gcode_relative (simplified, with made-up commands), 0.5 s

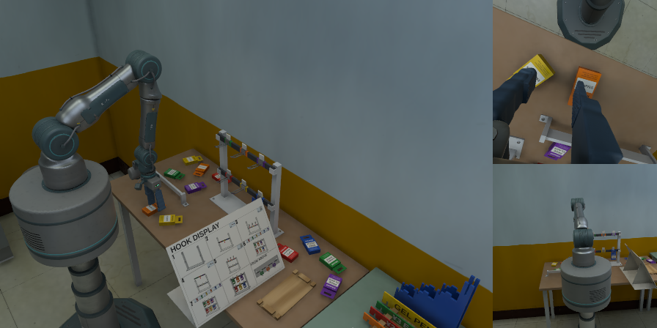R 338 -110 69, -1 0 -100, 26 97 0, 62. Base. Camera -739 -1203 1240, 73 41 -55, 50 -87 1

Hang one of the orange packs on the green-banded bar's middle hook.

G91 G1 X-0.5 Y1.0 Z0.4 A-0.1 B0.0 C0.0 S62.3
M100 (base) 21.8 62.3 0.0
